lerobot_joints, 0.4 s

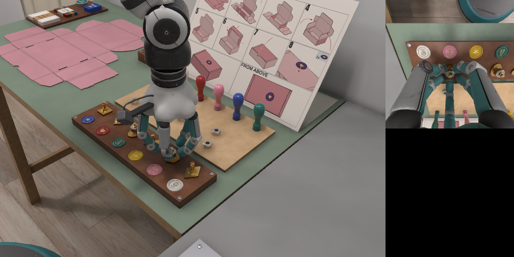R joints 29 43 104 0 33 -79, 514 -255 53, 0 0 -100, 65 76 0, 30, tips 0 -23 147, 21 -7 146, 14 18 146, -14 18 147, -22 -7 146. Torso joints 726. Camera 248 -753 527, 43 67 -61, 85 -53 1
{"j1.pos": 29.5, "j2.pos": 42.9, "j3.pos": 104.4, "j4.pos": 0.3, "j5.pos": 32.7, "j6.pos": -78.9, "grip.pos": 19, "thumb_x.pos": 0.0, "thumb_y.pos": -22.6, "thumb_z.pos": 146.7, "index_x.pos": 21.3, "index_y.pos": -6.7, "index_z.pos": 146.2, "middle_x.pos": 13.8, "middle_y.pos": 18.4, "middle_z.pos": 146.4, "ring_x.pos": -13.5, "ring_y.pos": 18.5, "ring_z.pos": 146.5, "little_x.pos": -21.5, "little_y.pos": -6.8, "little_z.pos": 146.4, "t1.pos": 725.5}

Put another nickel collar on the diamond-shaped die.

{"j1.pos": 26.5, "j2.pos": 45.0, "j3.pos": 95.8, "j4.pos": 0.2, "j5.pos": 39.2, "j6.pos": -75.9, "grip.pos": 19, "thumb_x.pos": 0.0, "thumb_y.pos": -23.2, "thumb_z.pos": 146.6, "index_x.pos": 21.5, "index_y.pos": -6.7, "index_z.pos": 146.2, "middle_x.pos": 13.8, "middle_y.pos": 18.2, "middle_z.pos": 146.4, "ring_x.pos": -13.5, "ring_y.pos": 18.9, "ring_z.pos": 146.6, "little_x.pos": -21.7, "little_y.pos": -6.9, "little_z.pos": 146.3, "t1.pos": 725.5}
